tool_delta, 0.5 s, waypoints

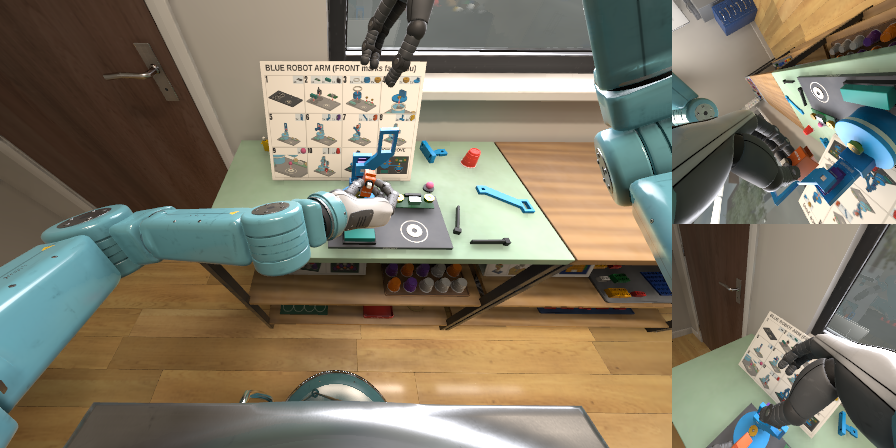R 67 125 379, -37 92 -13, -29 2 96, 59, tips 15 10 125, 24 84 126, 6 84 126. L 61 292 302, 15 25 96, -97 -17 19, 15, tips 15 -32 124, 23 -61 125, 6 -61 125. Base. Camera 1275, 0 80 59, 100 0 0

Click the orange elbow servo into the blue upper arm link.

R477498497531459538501t500500500i500500500m500500500 L455472489471469474486t502480493i499510497m500509496 B500500500
